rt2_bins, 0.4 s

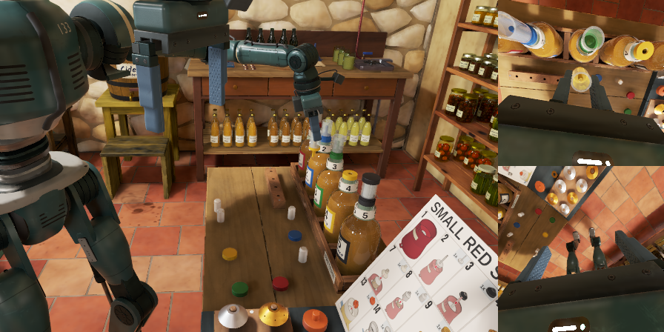R 526 -69 508, 0 0 -100, 0 -100 0, 110. L 492 507 273, 22 13 -97, 49 -87 0, 30. Base. Camera 813 -419 655, -44 77 -45, 86 51 3

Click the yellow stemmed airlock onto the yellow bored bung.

0 128 128 128 128 128 128 0 189 94 153 128 128 119 206 128 128 128
